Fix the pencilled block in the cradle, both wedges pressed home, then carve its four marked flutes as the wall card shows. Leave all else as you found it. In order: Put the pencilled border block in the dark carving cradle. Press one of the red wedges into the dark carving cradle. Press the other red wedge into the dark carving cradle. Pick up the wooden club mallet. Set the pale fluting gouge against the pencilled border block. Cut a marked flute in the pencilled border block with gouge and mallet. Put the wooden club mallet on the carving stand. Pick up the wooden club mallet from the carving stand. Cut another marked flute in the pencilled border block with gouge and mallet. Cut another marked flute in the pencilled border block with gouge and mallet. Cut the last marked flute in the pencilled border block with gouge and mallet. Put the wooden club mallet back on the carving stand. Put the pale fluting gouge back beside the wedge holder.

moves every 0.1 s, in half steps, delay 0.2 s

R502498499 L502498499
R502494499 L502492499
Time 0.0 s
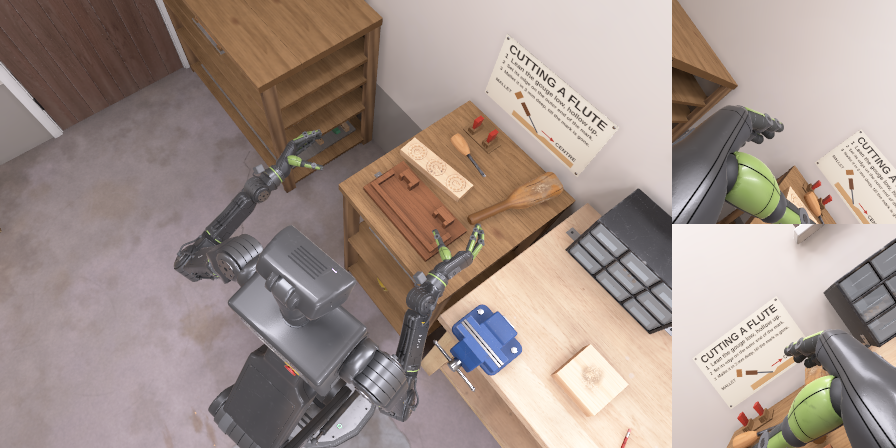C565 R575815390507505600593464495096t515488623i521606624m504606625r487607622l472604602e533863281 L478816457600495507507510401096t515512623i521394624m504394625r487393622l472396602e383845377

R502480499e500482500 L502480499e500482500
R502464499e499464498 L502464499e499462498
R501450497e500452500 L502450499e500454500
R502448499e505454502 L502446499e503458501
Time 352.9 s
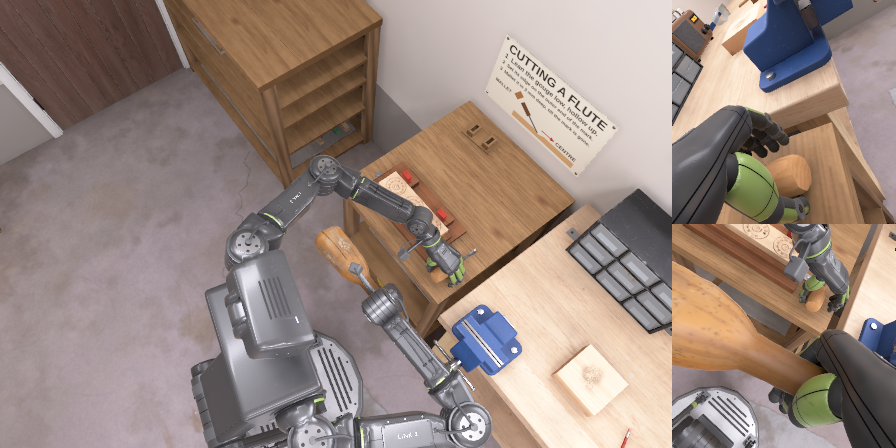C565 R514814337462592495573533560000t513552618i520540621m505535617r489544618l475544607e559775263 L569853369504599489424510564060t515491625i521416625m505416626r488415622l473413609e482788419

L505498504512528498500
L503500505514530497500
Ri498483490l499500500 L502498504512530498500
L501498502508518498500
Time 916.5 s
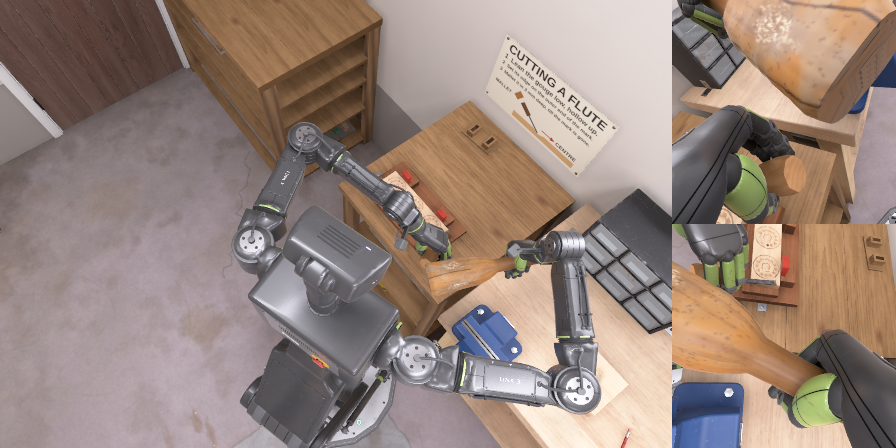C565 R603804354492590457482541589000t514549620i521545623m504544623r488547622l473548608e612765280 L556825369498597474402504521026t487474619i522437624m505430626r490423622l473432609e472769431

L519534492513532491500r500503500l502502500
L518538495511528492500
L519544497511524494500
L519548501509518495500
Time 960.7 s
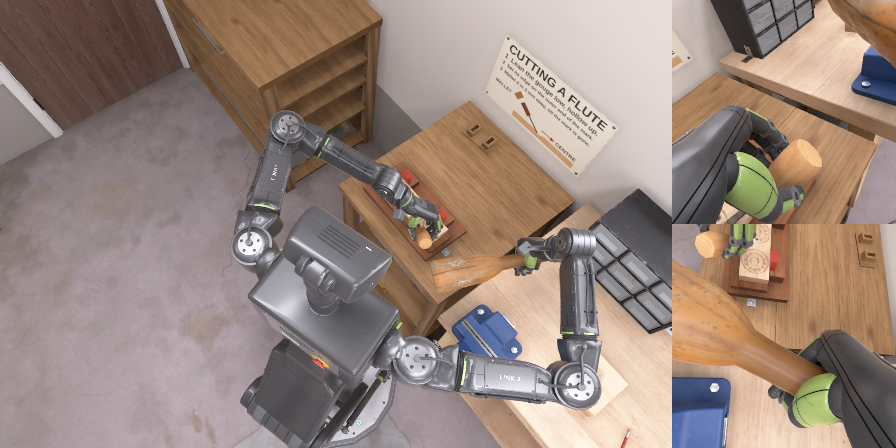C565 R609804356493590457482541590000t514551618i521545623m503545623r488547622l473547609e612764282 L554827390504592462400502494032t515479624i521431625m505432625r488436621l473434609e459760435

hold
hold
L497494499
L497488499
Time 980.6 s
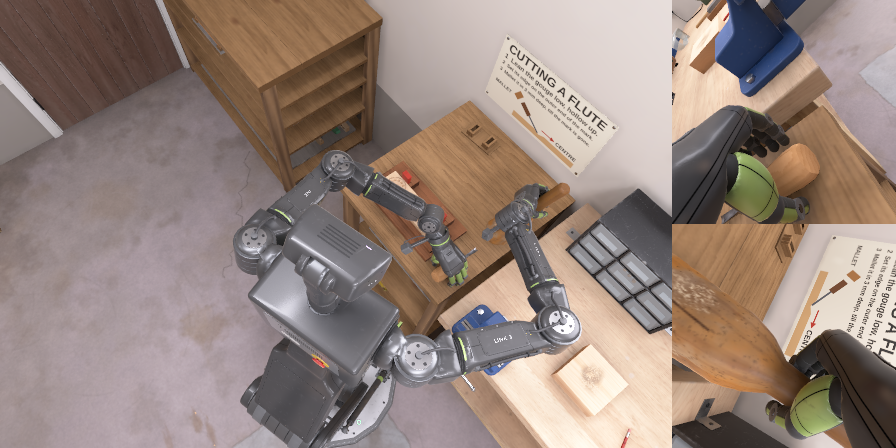C565 R636816408582557500487518598003t516534623i521552625m504551624r488551622l472552609e611770311 L571854372505600502442501582060t515491625i521416626m505415625r487415621l473413609e490783419

Rt506529482i494474484m501491496r500497500l500497500
Ri496472484
Rt508529482i496471483m502490496
Rt508530481i496470482m502490495
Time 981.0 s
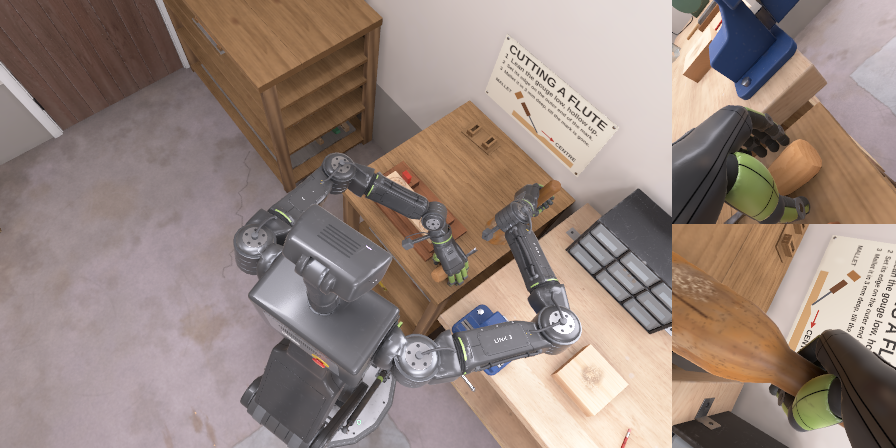C565 R636817408583556500487518597000t514548618i521548624m503547622r488548622l472550609e611770310 L571854373505600502448501585060t515491625i521416626m505415625r487415621l473413609e491785418

Rt508531480i496469481m502489495
R495496498i496468480m501489494
hold
R495496498t508533479i495467479
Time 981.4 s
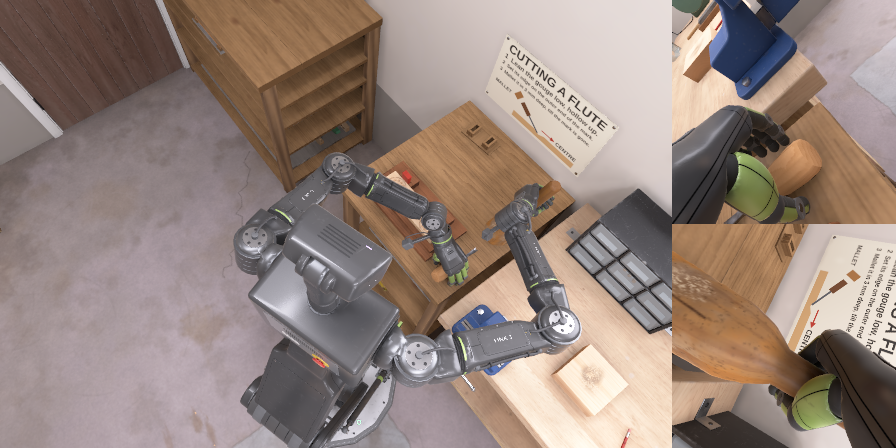C565 R636817409583556500487518598000t514547619i521549625m504545623r488547622l472549609e611771311 L571854373505600502448501585060t515491625i521416626m505415625r487415621l473413609e491785418

hold
hold
L496498502t500498500i500503500m499504500r500504500l500503500
Ri495467478 L496500502500502500500t500496500i500504500m499505500r500505500l500505500
L496500502500504500500i500504500m500505500r500505500
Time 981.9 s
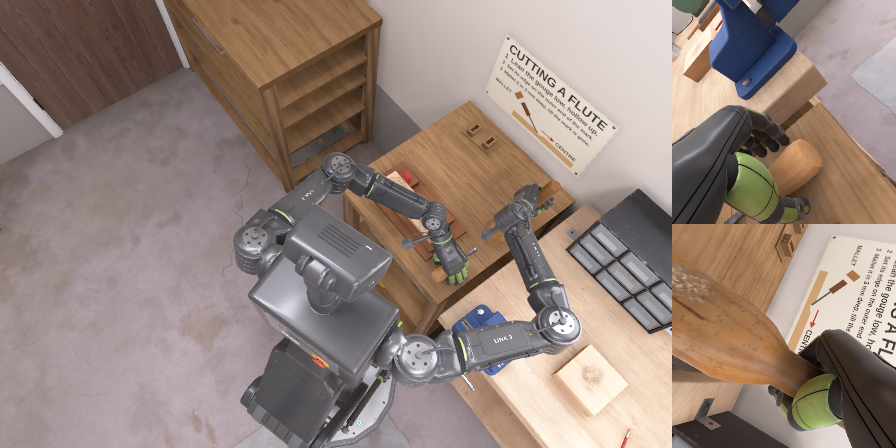C565 R636817408583556500488518598000t515547620i522549625m504545623r488547622l472549609e611771310 L571853373505600502448501585060t515491625i521416626m505416625r487415621l473413609e491785418

L497498499t500496500i500505500m500505500r500505500l500504500
Lt500497500i500505500m500505500r500505500l500504500
Lt500496500i500505500m500505500r500505500l500504500
Rt509533479i495467478 Lt500496500i500506500m500505500r500505500l500504500
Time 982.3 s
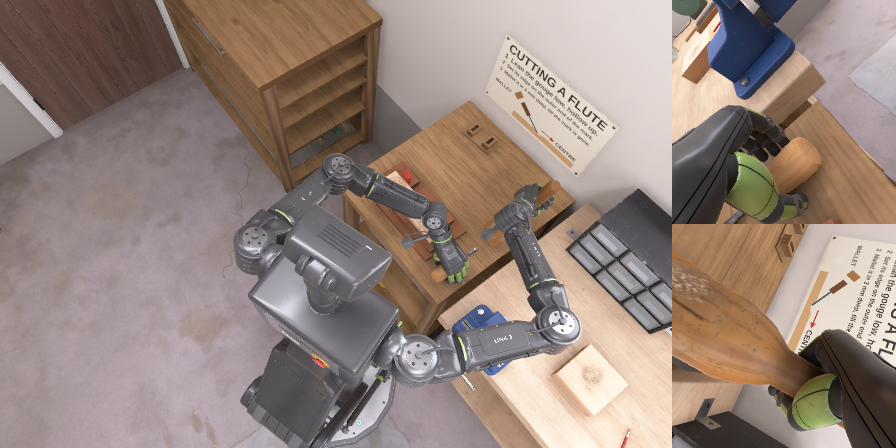C565 R636817408583556500487518598000t514546620i522548625m504545623r488547622l472549609e611771310 L571854373505600502449501586049t515486625i521422626m504423625r487422621l473420609e491785418

Rt509533480 Lt500496500i500507500m500505500r500505500l500504500
Lt500495500i500507500m500505500r500505500l500504500
Rm501489494 Lt500495500i500507500m500505500r500505500l500504500
Ri495466477 Lt500499500i500501500m500505500r500505500l500504500
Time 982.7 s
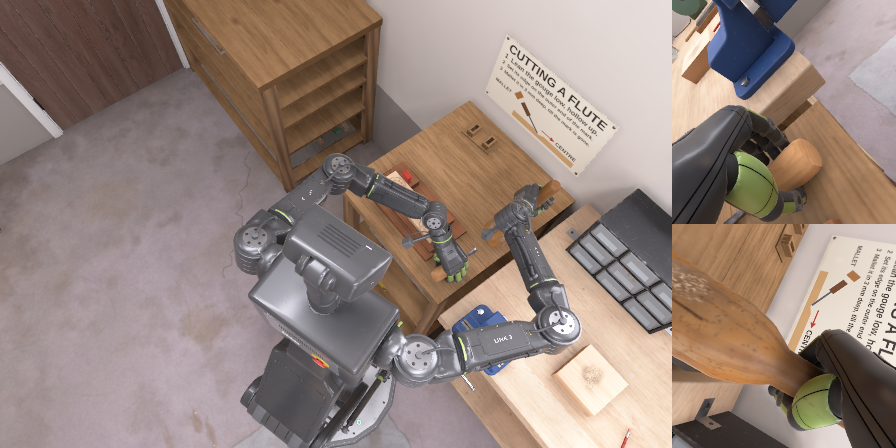C565 R636817408583556500487518598000t514546620i522548625m504545623r488547622l472549609e611771310 L571854373505600502449501586038t515482625i521429626m504429625r487429621l473425609e491785418

Li500500499m500505500r500505500l500505500
Lt500489498i500508498m500502499r500506500l500509500
Lt502474494i499516496m500504498r500505500
Lt503462487i499521493m500508496
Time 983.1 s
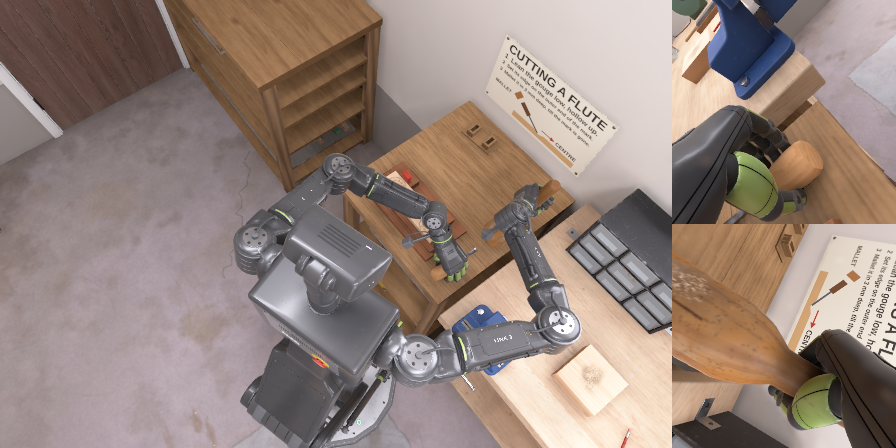C565 R636817408583556500487518598000t514546620i522548625m504545623r488547622l472549609e611771310 L571854373505600502449501586036t515483625i521431626m504433626r487435621l473431609e491785418

Lt504459485i499523492m501510496r501505498
Ri495465476 Li499524492r501506498l500501500
hold
hold
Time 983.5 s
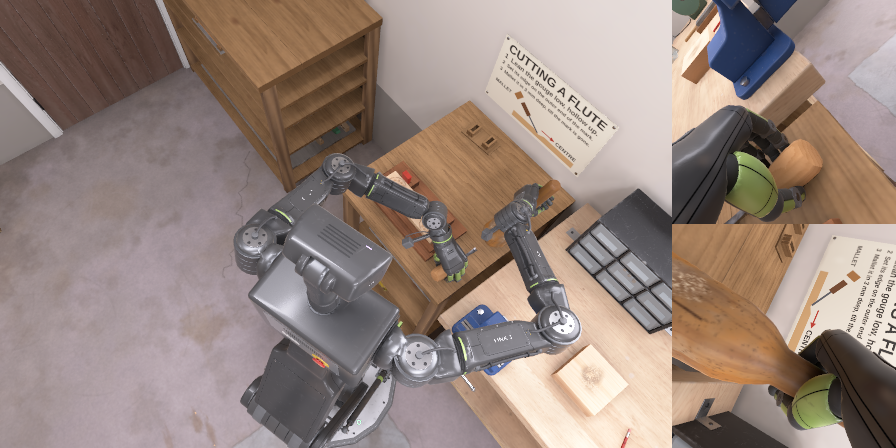C565 R636817408583556500487518598000t514546620i522548625m504545623r488547622l472549609e611771310 L571854373505600502449501586032t516479625i521432626m504433625r488437622l473437609e491785418

Lm500511496
Rt510532480
L497496499
R496494500 L495488498
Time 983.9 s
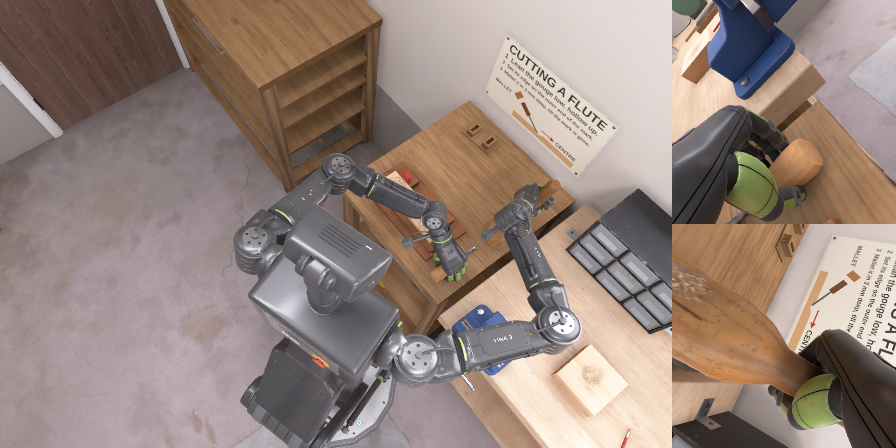C565 R636817408583556500487518598000t514546620i522548625m504545623r488547622l472549609e611771310 L571854373505600502449501586032t516479625i520431626m504433625r488437622l473438609e491785418

R496492500i495464475 L492476498499498498500
R496490500 L486458496497494499500e491472514
R497486499 L482442496496492502500t501461485e487460518
R497482499499500503500 L478426496496490502500e482452521
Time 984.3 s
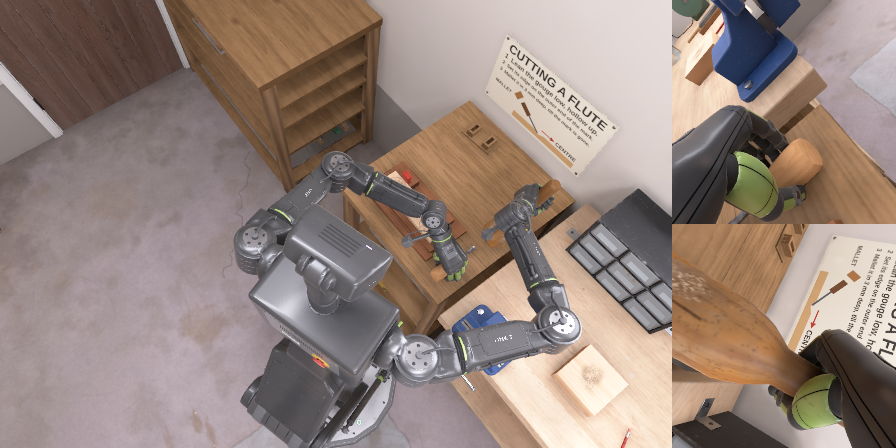C565 R636817409583556500487518598000t515546620i522548625m504544623r488547622l472549609e611771311 L571851373505600501448501586032t516479625i520431626m504433625r488437622l473438609e490784419

R498482496498500505500 L472422495495486503500e474454523
R507480496497502511500 L470430498490480503500e469458523
R513478495493504517500t510532481i495463474 L470446503488476504500e470462521
R522476495492506523500 L471458509488470507500e467466520
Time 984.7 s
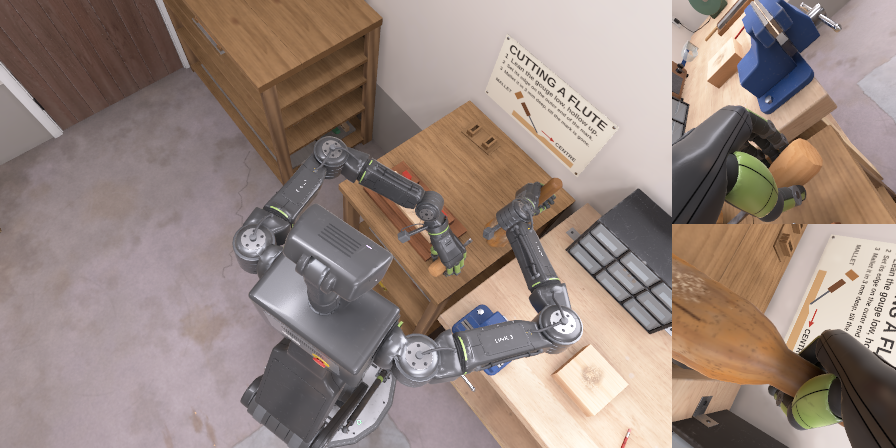C565 R636815408582557500487519597000t515546620i522548625m504544623r488547622l472549609e611769310 L566836372503600498441503580032t516479625i520431626m504433625r488437622l473438609e486774424

R526480493492506527500e497478511 L469464510486466508500e482484512
R523480488491506530500e499484510 L468466513483464507500e458474518
R514480483491504530500 L469466514483464507500
R496482471489506531500e499484498 L474472519483464507500
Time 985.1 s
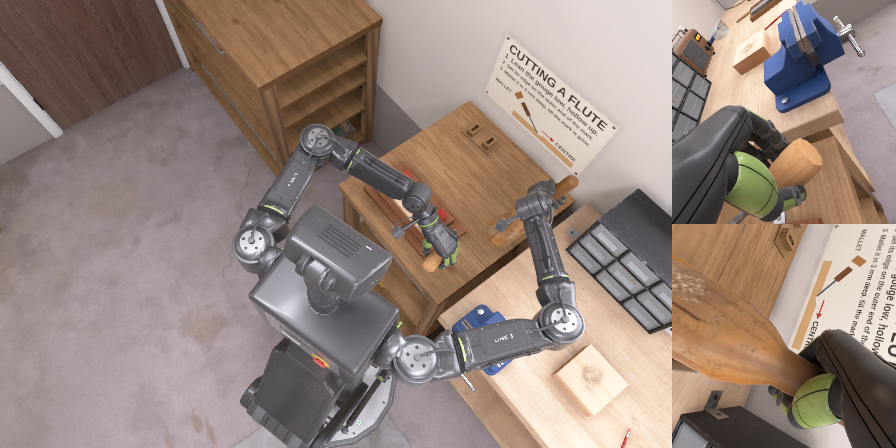C565 R642812407572569492488523597000t515546620i522548625m504544623r488547622l472549609e611766311 L560828373499599489424507564032t516479625i520431626m504433625r488437622l473438609e478767429

R476482456488506532500i495462473e501480486 L480480522485464506500
R452480440487506534500 L485482531486466508500
R436484428486508537500 L489486535486466508500t500461486r500506498
R429482423486508537500 L495488537486464508500
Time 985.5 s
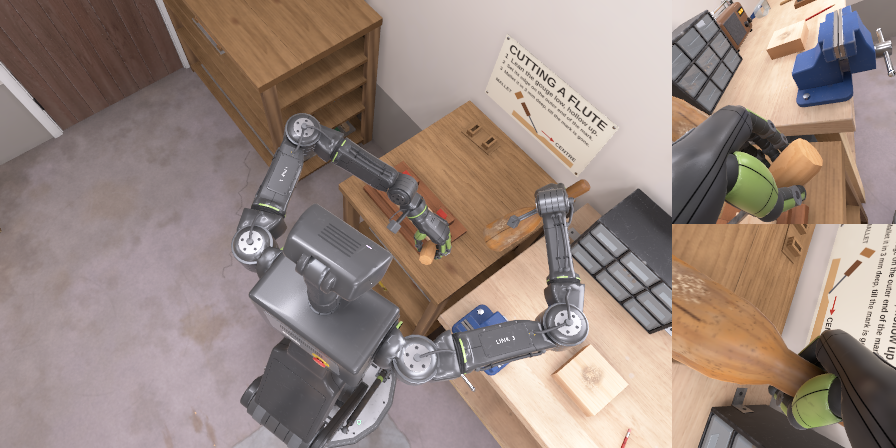C565 R640810399557581484487528595000t515546620i522548625m504544623r488547622l472549609e611763310 L556823378499597477409509540032t516479625i520431626m504433625r488437622l473438609e469760432

R427484419487508539500 L496490539485464506500
R427484419485510540500e505494454 L495494537487468505500e481490503
R428484421484510538500e501494456 L492500532489472506500e488488502
R426484422484508538500e500498454 L492506523491476505500e488492502
